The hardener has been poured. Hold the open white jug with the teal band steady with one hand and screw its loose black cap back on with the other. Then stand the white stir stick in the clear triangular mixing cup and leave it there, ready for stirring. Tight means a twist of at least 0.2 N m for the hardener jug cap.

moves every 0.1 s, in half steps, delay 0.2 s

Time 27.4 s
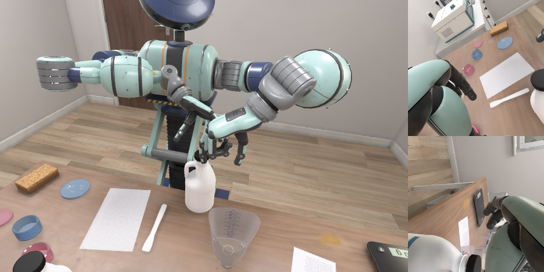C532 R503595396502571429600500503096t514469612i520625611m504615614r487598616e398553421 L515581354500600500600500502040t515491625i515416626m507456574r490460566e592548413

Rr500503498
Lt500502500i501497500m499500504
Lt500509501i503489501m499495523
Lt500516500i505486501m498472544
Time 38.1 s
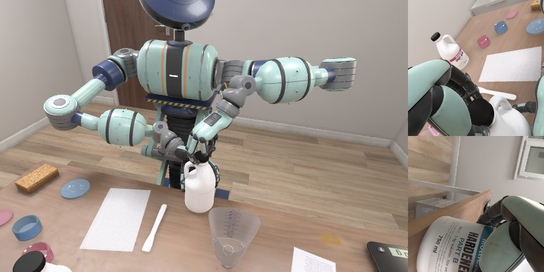C532 R503630386520550416597500524085t515496625i521595626m504597625r488596621e391587425 L505600383501600500582499557034t515477624i524427625m505428625r490456555e603547425

Lt500478493i499512497m501512496
Lt500476493i499513497m501513496
Lt500479494i499511498m500512496
Lt500489497i499506499m500506498
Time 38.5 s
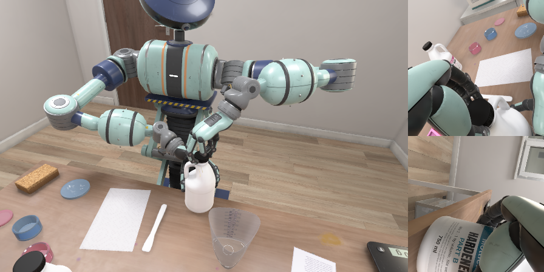C532 R503630386520550416597500524085t515496625i521595626m504597625r488596621e391587425 L505600383500600500586500551034t515477624i524427625m506428626r490456555e604547426

L501496503t501500500i499500500m499500500
Li499499500
L501494503t500501500m500499500
L501494503500484500500i500499500
L500498504500456500500i500499500m500499500
L500500507503438499500t500504500i500495500m500496500e477492472
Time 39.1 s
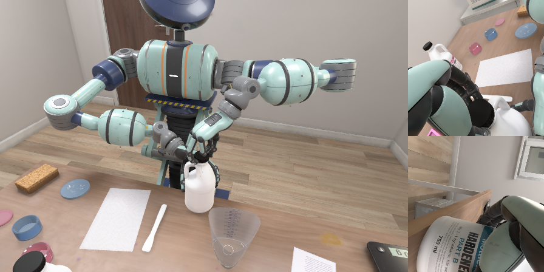C532 R503630386521550416597500524085t515496625i521595626m504597625r488596621e391587425 L505600383500600500586500551038t515479624i524425625m506427626r490456555e604547426

L499502506503430499500t500509500i500492500m500493500r500502505
L500502504502424501500t500509500i500492500m500492499r500503506
L498500503502420501500i500497500r500502507
L498502503502414501500m500498500r500501505
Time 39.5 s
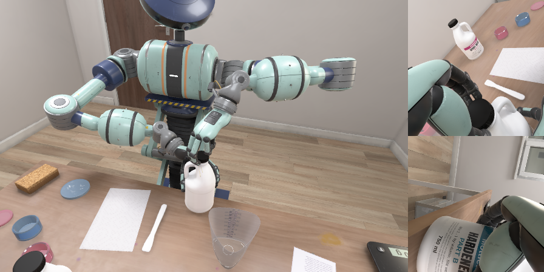C532 R503630386520550416597500524085t515496625i521595626m504596625r488596621e391587425 L506600383501600500559499581047t515483624i524420626m506422626r490457556e601545423

L498502503503408499500i500501500r500500504
L498502503504400500500i500501500
L498502503504396500500r500500502e388462442
L498504503503394499500
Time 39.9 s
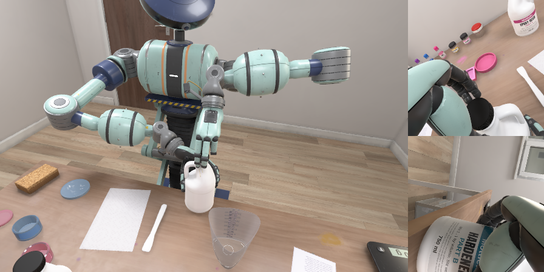C532 R503630386521550416597500524085t515496625i521595626m504596625r488596621e391587425 L506600383500600500499500600057t515489624i524417626m506417625r490459564e588537413

L500502504503394499500e393468464
L500502504503394499500e403462479
L500500504502392501500e416474484
L498500503502392501500
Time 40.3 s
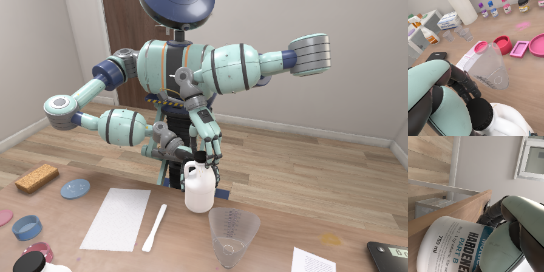C532 R503630386521550416597500524085t515496625i521595626m504597625r488596621e391587425 L506600383500600500423500564057t515489624i524417626m506418626r490459566e562525404

L499500502502396501500e452514478
L500502500502426501500
L501500503502468501500
hold
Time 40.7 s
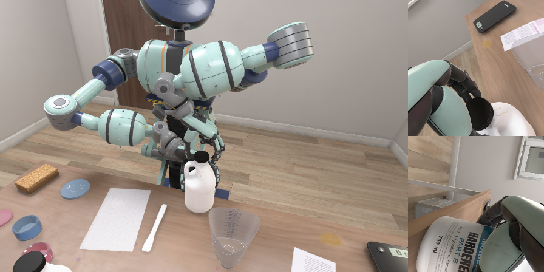C532 R503630386521550416597500524085t515496625i521595626m504597625r488596621e391587425 L505600383500600499400500501057t515489624i524417626m506418626r490459566e554524402

hold
Lt500499500m500501500
Lt500496500i500504500m500505500
Lt500495500i500505500m500505500
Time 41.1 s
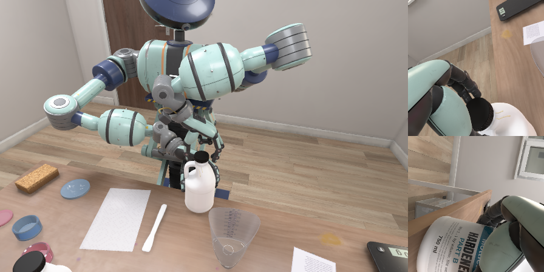C532 R503630386521550416597500524085t515496625i521595626m504597625r488596621e391587425 L505600383500600500401500486057t515489624i524417626m506418626r490459566e553525401

Lt500495500i500505500m500505500
Lt500496500i500505500m500505500
Lt500496500i500505500m500505500
Lt500496500i500506500m500505500
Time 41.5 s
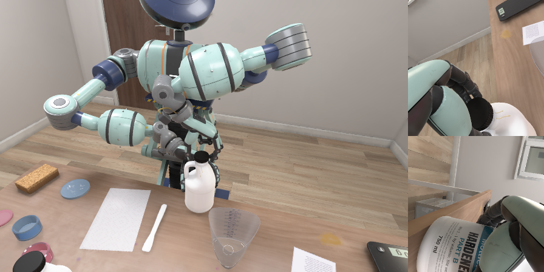C532 R503630386521550416597500524085t515496625i521595626m504597625r488596621e391587425 L505600383500600500401500487046t515484624i524423626m506423626r490459566e553525401

Lt500496500i500506500m500506500
Rt501531500r501494501 Lt500496500i500506500m500506500
Lt500501500i500501500m500506500
Lt501493499i499505499m500503499r500500499
